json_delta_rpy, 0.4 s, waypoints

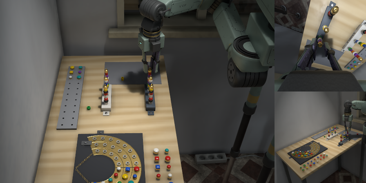R 552 -132 924, 0 0 -100, 93 37 0, 22. Camera 652 953 1731, -4 -76 -65, -100 3 2

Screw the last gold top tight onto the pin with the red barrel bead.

{"arm": {"position": {"x": -0.8, "y": 0.1, "z": 0.0}, "rotation": {"roll": 0.2, "pitch": 0.0, "yaw": 53.0}}}
